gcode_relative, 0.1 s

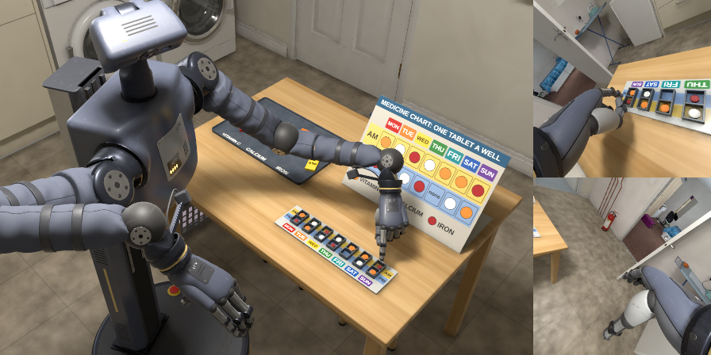R 383 -380 390, 0 0 -100, 100 0 0, 96, tips 15 -12 123, 21 106 124, 4 106 125, -13 107 122, -28 104 102. L 616 194 48, 3 -7 -100, -34 94 -8, 0, tips 32 -78 95, 29 -109 121, 5 -40 64, -10 -38 59, -22 -37 54. Base. Camera 661 -912 1236, -24 70 -67, 95 33 0

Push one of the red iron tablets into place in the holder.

T2 G91 G1 X0.1 Y0.0 Z-6.6
